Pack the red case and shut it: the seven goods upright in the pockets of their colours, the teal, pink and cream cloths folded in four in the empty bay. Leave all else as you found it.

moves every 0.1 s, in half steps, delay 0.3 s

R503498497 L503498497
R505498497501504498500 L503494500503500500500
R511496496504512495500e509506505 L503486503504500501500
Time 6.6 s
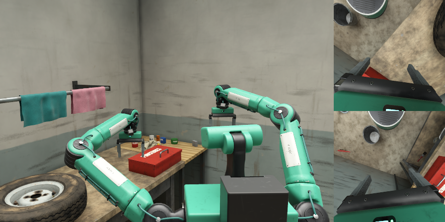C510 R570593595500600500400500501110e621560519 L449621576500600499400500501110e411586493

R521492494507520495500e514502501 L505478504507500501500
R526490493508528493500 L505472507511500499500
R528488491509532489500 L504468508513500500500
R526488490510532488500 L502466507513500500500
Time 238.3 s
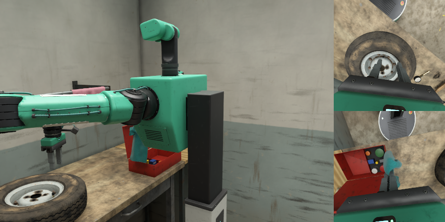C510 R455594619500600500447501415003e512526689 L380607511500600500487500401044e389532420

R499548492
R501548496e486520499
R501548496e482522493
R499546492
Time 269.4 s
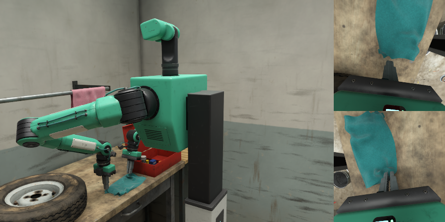C510 R439658611485596478415500553005e510573684 L418659563504600501584497446000e368564494

R498506499503500500500
R493514499505500497510
R490522500507500495503
R486524502509500495524
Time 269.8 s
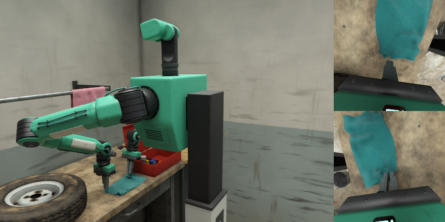C510 R439658611486596478415500553005e510573684 L418659564504600501584497446000e367564494

R489516504509500495500
R493502502505500497500
R504476498
R512454494497500503504
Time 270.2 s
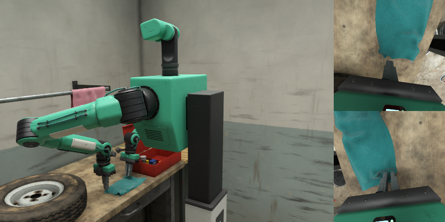C510 R436663612489598482416500553019e505576682 L418659564504600501584497446000e368564494

R522440495492500507500
R534432499485500509506
R545426505481500511500
R551422507479500514506e595456525
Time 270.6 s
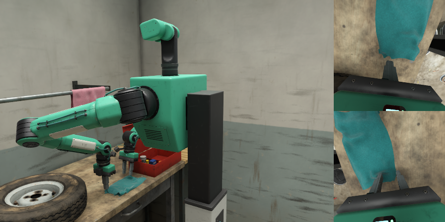C510 R436660612490598484415500553039e505574682 L418659563504600501584497446000e367564494

R552422509477500515500e602450520
R554424510476500514506 L501498498
R555430518475500516500
R557440528473500517505 L501496498500500500510
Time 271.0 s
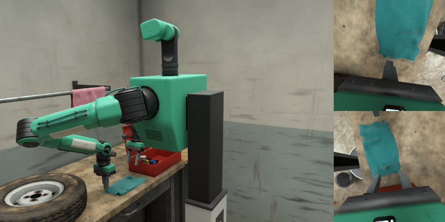C510 R445643613481594471416500554051e523566688 L418659564504600501584497446000e367564494

R560454538473498517500 L505488497506500499500
R560462543472498516505 L511478496513500497512
R560466546471500517500 L522472502518500494500
R558468546473500517500 L534472509520500491506
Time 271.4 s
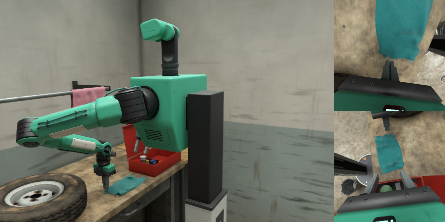C510 R456629617472586457416500554062e550555689 L418659564504600501584497446002e367564494

R545472536479500514500 L552480524522500489500
R531478525484500510500 L564490539521500486506
R514488511 L569496545521500486500e511536522
R504496501497498503503 L570498544521500486500e514538524
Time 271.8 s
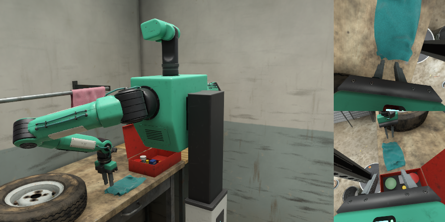C510 R470620629461568438416500554067e575546682 L423653565508599513584500446028e367564488

L564502544517500488500e516542528
R501498496500500500500 L558508546515500491500e519544534
R501498496 L552516547513500493500e522544536
L546518545511500493500e522540533
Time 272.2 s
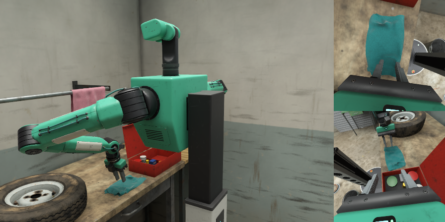C510 R474617633458561434415499553070e581543679 L437652574518594528584500446034e370572492

L535514536509500495500e518532525
L522508523508500496500e513522516
L512504510
hold
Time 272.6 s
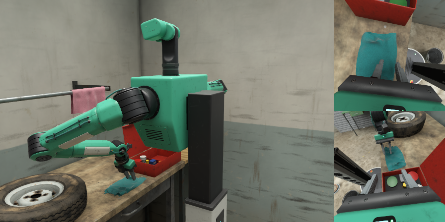C510 R474617632457561433416500554070e581543679 L449655585524590537584500446034e374582500

hold
hold
hold
hold
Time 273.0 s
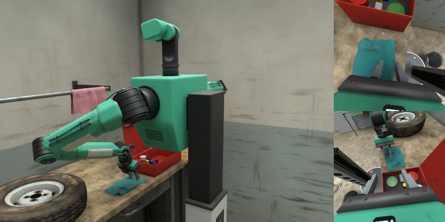C510 R474617632458561433415500553070e581543679 L452656589525588540584500446034e376585502

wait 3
L503502500499494502500
L505506504496490505500
L509510508497488507500
L510514510495484509500
L510516510495482509500
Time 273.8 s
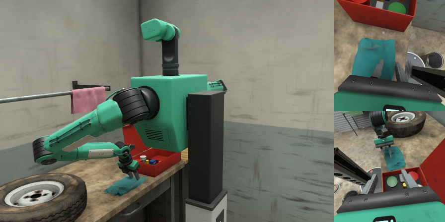C510 R474617632458561433416500553070e581543679 L452657589523589540586501449034e376585502

L511516509495484509500
L508516506495488506500
L506516505496492505500
L503516503
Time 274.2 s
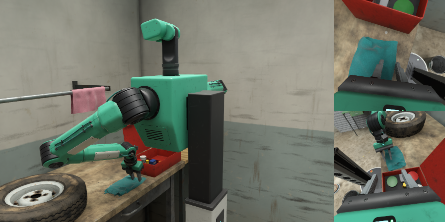C510 R474617632458561433416500553070e581543679 L454660592513591538591504459034e381591507

L504516501
L503514500
L501510498
hold
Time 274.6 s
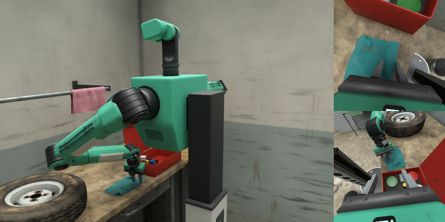C510 R474617632458561433415500553070e581543679 L455664593508593537593506464034e384595510

L500504497500500500503
L500504497500500500503
hold
hold
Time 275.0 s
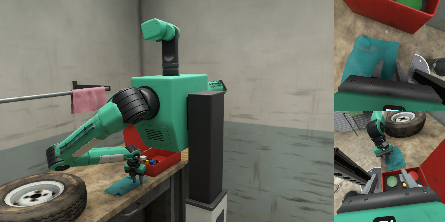C510 R474617632458561433415500553070e581543679 L455665594509593537593506463034e385596510

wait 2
L504504495500500500494
L505504494
L505504494500500503493
L505504494
L507504495500500500495
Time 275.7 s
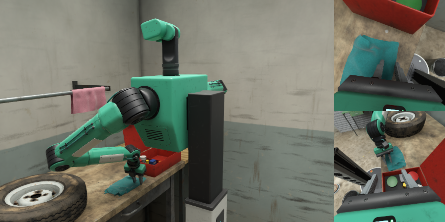C510 R474617632458561433415500553070e581543679 L455665594509592537593506463031e385596510

L507504495e501498506
L507502495500500500494
L507502495
L507502495500500500497
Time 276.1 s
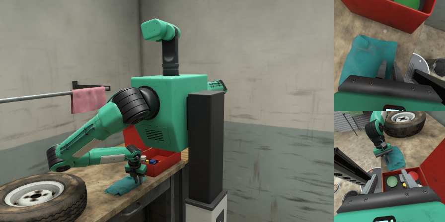C510 R474617632458561433416500553070e581543679 L457665593508592537593507463018e386597510

L508502493500500500495
L508502493500500500497
L507502495500500500497
hold
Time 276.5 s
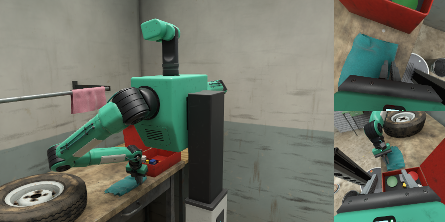C510 R474617632458561433416500553070e581543679 L458666593508592537593506464009e386597511

hold
hold
L501496496498502499500
L500488497
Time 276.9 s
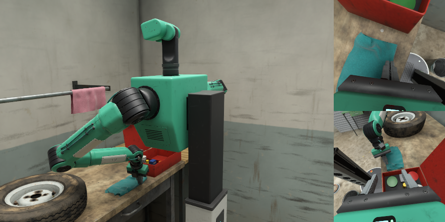C510 R474617632458561433416500553070e581543679 L459665592508592537593507464002e386597511

L497478497497504497500
L495470496496506499500
L491462498496506499500
L487456500497506497500
L484452497497506497500
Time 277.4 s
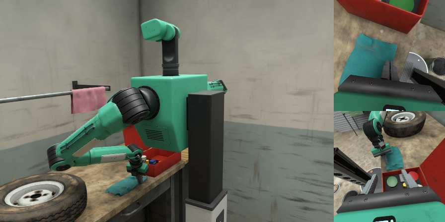C510 R474617632458561433415500553070e581543679 L459664592509593536593506463002e385596512

L481450498496506499500e475454506
L481450498494506498500e477452507
L481448498495506496500e478456502
L484448497497506497500
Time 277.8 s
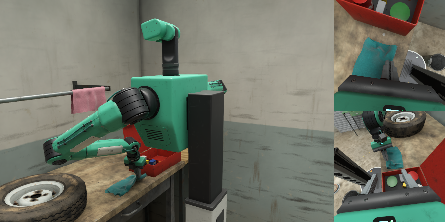C510 R474617632458561433416500553070e581543679 L456654592512594533591503458002e381589512

L485448496497506500500
L485446496497506500500
L487444494497506500500
L489442494496506502500
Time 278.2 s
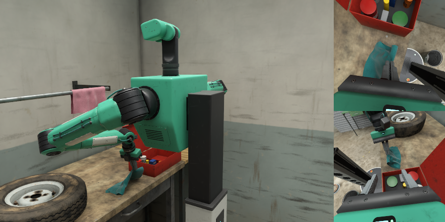C510 R474618632458561433416500553070e581543679 L452645592515594529589500454002e376579513

L488442496496504502500
L488442496496504502500e488454506
L489444494499506502500e489452504
L494456495499504502500e492464504
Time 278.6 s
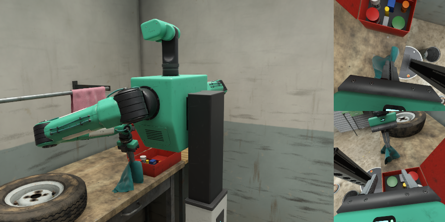C510 R474617632458561433415500553070e581543679 L449633592516595526587500450002e373571513

L497470495497502500500e496482502
L498484496
hold
hold
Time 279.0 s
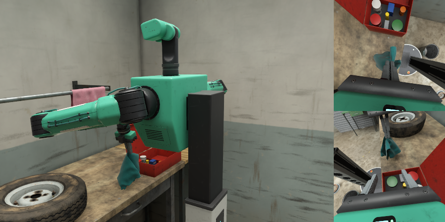C510 R474617632458561433416500553070e581543679 L446621591515596524585500447002e371562514

hold
hold
hold
hold
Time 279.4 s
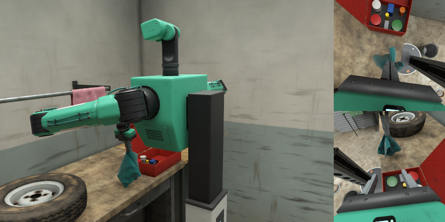C510 R474617632458561433416500553070e581543679 L446618591515596523585499447002e370561514

hold
hold
hold
hold
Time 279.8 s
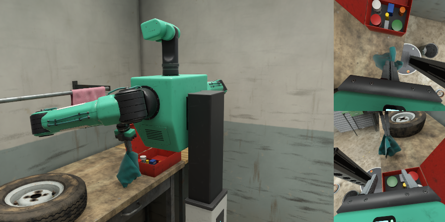C510 R474617632458561433415500553070e581543679 L446618591515596523585499447002e370561514

hold
L500498497
hold
hold
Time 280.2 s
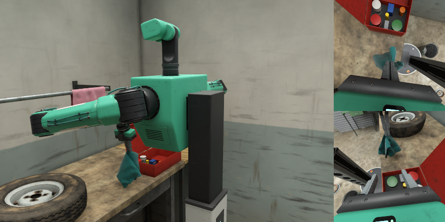C510 R474617632458561433415500553070e581543679 L446618591515596523585499447002e370561514

hold
hold
hold
hold
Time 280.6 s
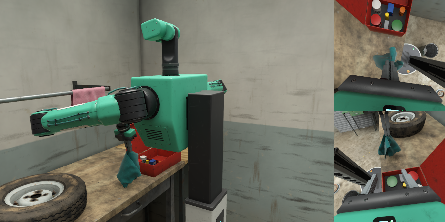C510 R474617632458561433416500553070e581543679 L446618591515596523585499447002e370561514

hold
hold
hold
hold
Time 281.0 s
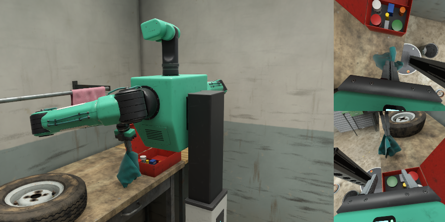C510 R474617632458561433416500553070e581543679 L446618591515596523585499447002e370561514

hold
hold
hold
hold
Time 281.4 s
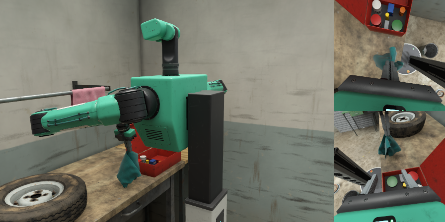C510 R474617632458561433416500553070e581543679 L446618591515596523585499447002e370561514

R496500492496500502500 L500488497
R491502485491500505497 L500476497
R488504480485500509500 L498466499
R486506476480500512500 L497460500
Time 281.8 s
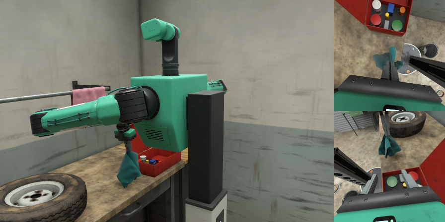C510 R474617632457561433416500553070e581543679 L446618591515596523585499447002e370561514

R484506472479500514500 L497456500502502501500
R483504473482500513500 L498454499
R483504473482500513496 L498454499
R483504473479500514495 L498456499
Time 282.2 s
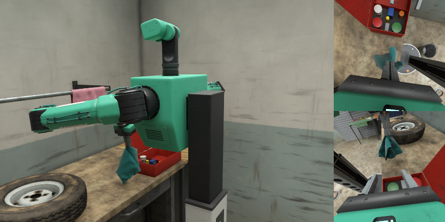C510 R471619628454549426415500553070e578545680 L445610592515596523585499447002e370557515

R483504473479500514500 L497454500
R484504475480500512500 L497454500
R484504475480500512500 L497456500
R486502476482500513500 L498458499
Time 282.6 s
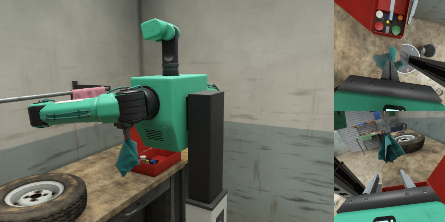C510 R468620623450534420415500553062e572551683 L444602592515596523584500446002e369551515

R488502480484500510500e475526506 L498466499
R493502487489500507497e478516505 L500476497
R496498492e492510501 L500486497
R499498494e497504500
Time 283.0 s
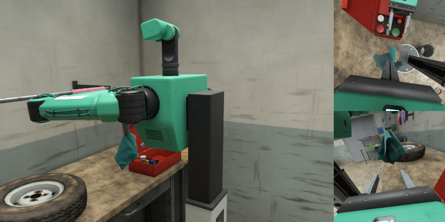C510 R464621619448517416415500553062e567558684 L444593593515596523584500446002e369546516

R501498496500500500500
L501500496
hold
hold
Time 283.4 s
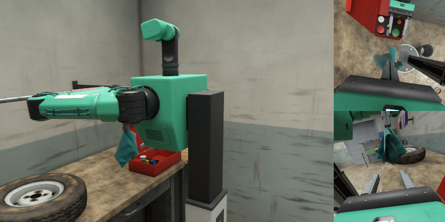C510 R463622617447511416415500553059e564560684 L443589593515596523584500446002e369544516

hold
hold
hold
hold
hold
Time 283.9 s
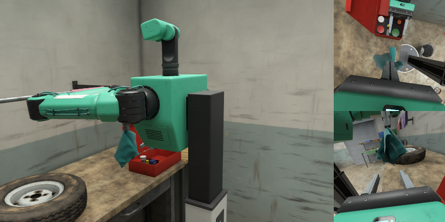C510 R463621617447511416415500553059e564560684 L443589593515596523584500446002e369544516

R501500496
hold
R501498496
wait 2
R498496486499506502494
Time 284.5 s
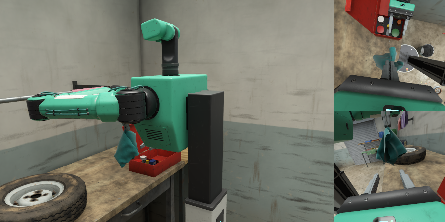C510 R463622617447511416415500553059e564560684 L443589593515596523584500446002e369544516

R494492472497510503500
R491488460497514503493
R488488452497520503500
R487486449495522503493
R489486450495520503500
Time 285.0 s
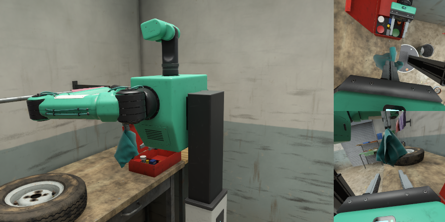C510 R462621613443509418418500557046e565561684 L443589593515596523584500446002e369544516

R488490452497516503493
R484494456497512503500
R479496462499508502492
R475498470e490540490
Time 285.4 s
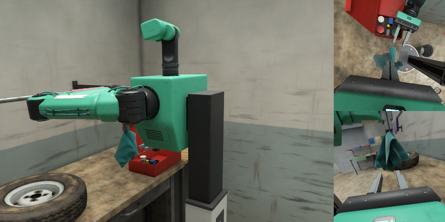C510 R460618603431505428428500569032e566566682 L443589593515596523584500446002e369544516

R476498473e490542487
R477498474e487540487
R481498479e488530490 Le498494499
R487500484500500500500e489520494
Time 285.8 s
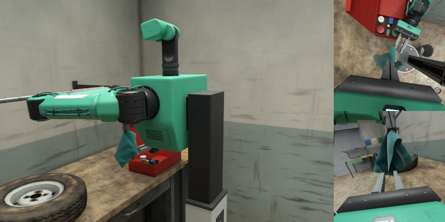C510 R455618595428504431431500572024e565574680 L443590593515596523584500446002e369544516

R495500491e493512497
hold
hold
hold
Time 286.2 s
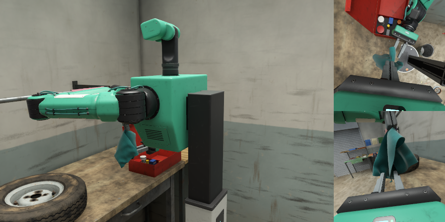C510 R451618592428504431431500572024e563581677 L443589593515596523584500446002e369543516

hold
hold
R500498497
R500498497500500500493
hold
R501498496500500500493
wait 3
R501500498500500500493
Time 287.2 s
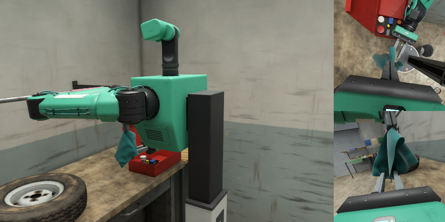C510 R451618592428503431431500572024e563582677 L443589593515596523584500446002e369543516

hold
R501498496500500500496
R501498496
R500498497502500501497
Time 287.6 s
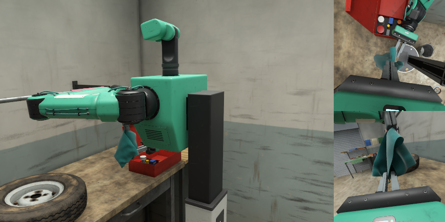C510 R451618592428503431431500572010e563582677 L443589593515596523584500446002e369543516

hold
hold
hold
hold
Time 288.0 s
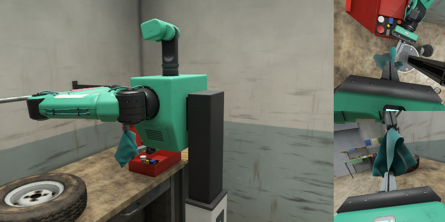C510 R451618592428503431431500572002e563582677 L443589593515596523584500446002e369543516

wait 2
L498500493503500500510
L494502488504500498528
L492504481505498497500
L487504472507498495510
L474500453516500490500
L459498433525500484500
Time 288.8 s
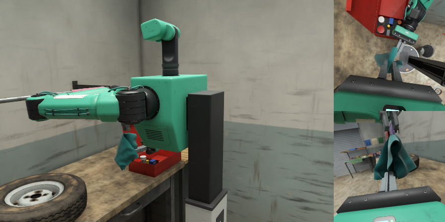C510 R451618592428503431431500572002e563582677 L443590592515596524584501446012e368544514

L453496421529500483500
R501498496 L456498424529500483504
R503496505501494498500 L467516440528500481500e528536335
R506492518504488495500 L477536458529500480500e542540356
